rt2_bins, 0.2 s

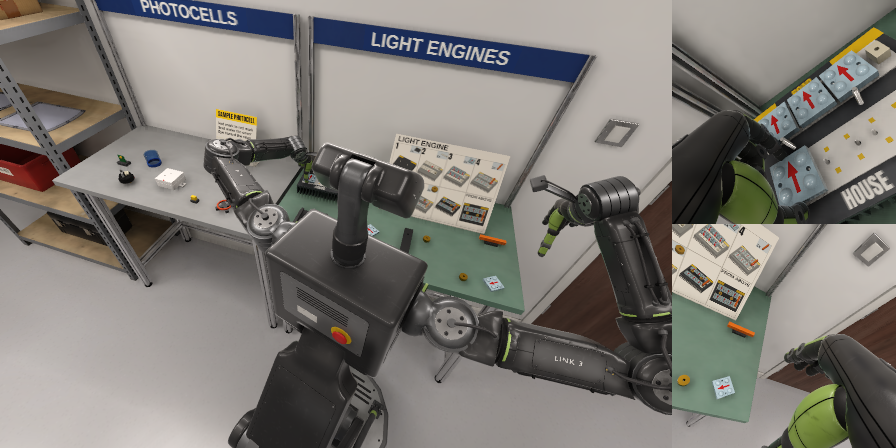R 374 -338 347, 0 1 -100, 100 0 0, 96, tips 15 -12 123, 21 106 124, 4 106 125, -13 107 122, -28 104 102. L 545 476 64, 0 0 -100, -95 -32 0, 31, tips 15 -16 124, 14 -78 125, 6 -45 63, -10 -43 56, -22 -42 51. Base. Camera -341 -174 870, 62 35 -70, 54 -84 5

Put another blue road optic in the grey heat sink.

0 128 128 128 128 128 128 0 128 128 128 128 128 128 128 128 128 128 128 128 128 128 128 128 128 128 128 128 128 161 128 131 128 128 125 128 128 128 128 128 128 128 128 128 128 128 128 128
